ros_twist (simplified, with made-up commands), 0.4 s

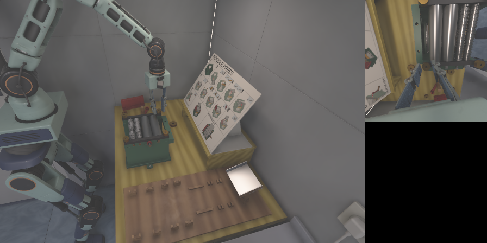R 525 -21 175, 0 0 -100, -98 -22 0, 33. Base. Camera 403 -780 700, 24 75 -62, 96 -28 4

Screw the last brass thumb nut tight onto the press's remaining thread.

twist: {linear: {x: -0.001, y: -0.001, z: 0.000}, angular: {x: -0.01, y: 0.00, z: 1.95}}
gripper: {position: 0.033}
cmd_vel: {linear: {x: 0.000, y: 0.000}, angular: {z: 0.000}}
